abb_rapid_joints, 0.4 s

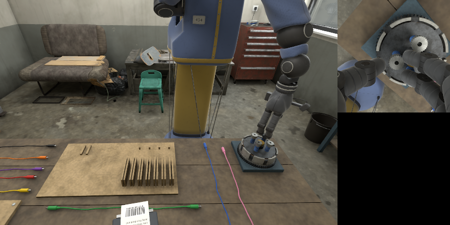R joints 127 -18 -146 99 -19 25 -109, 685 200 130, 2 1 -100, 70 -71 1, 22, tips 0 -23 177, 15 21 178, -15 21 178. Torso joints 732. Base. Camera 1228 -190 579, -82 -1 -57, -2 100 1
MoveAbsJ [126.5,-18.2,-145.8,99.0,-19.4,24.7,-108.6], vmax, fine, tool0;
g_MoveTo 21.8;
Set_thumb [0.0,-23.0,176.5];
Set_index [15.2,21.4,178.2];
Set_middle [-15.2,21.3,178.0];
Set_torso [731.8];
Set_base [0.0,0.0,0.0];

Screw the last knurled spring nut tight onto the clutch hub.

MoveAbsJ [125.8,-17.9,-145.9,99.2,-19.6,23.9,-145.2], vmax, fine, tool0;
g_MoveTo 21.9;
Set_thumb [0.0,-22.6,176.4];
Set_index [15.2,20.9,178.2];
Set_middle [-15.2,21.4,178.0];
